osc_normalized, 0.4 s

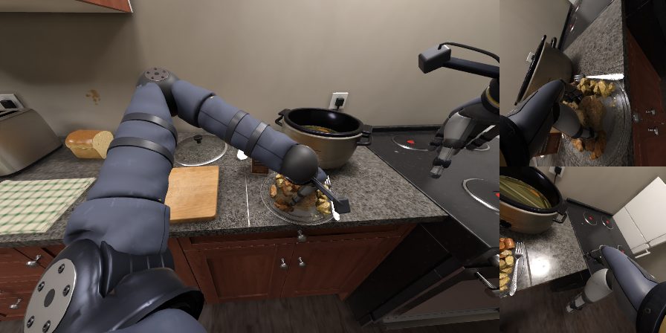R 575 -34 240, 0 0 -100, 100 0 0, 96, tips 15 -12 123, 21 106 124, 4 106 125, -13 107 122, -28 104 102. L 500 175 55, 12 24 -96, -98 20 -8, 63, tips 15 -1 125, 21 -79 125, 4 -79 125, -13 -85 122, -28 -77 109. Camera 116 57 430, 60 53 -60, 66 -75 0

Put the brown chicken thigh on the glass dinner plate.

[0.000, 0.000, 0.000, 0.000, 0.000, 0.000, -1.00, 0.000, 0.000, 0.000, 0.000, 0.000, 0.000, 0.000, 0.000, 0.000, 0.000, 0.000, 0.000, 0.000, 0.000, 0.000, 0.001, 0.002, -0.046, 0.000, 0.000, 0.000, -0.01, 0.000, 0.000, 0.000, 0.000, 0.000, 0.000, 0.000, 0.000, 0.000, 0.000, 0.000, 0.000, 0.000, 0.000, 0.000]
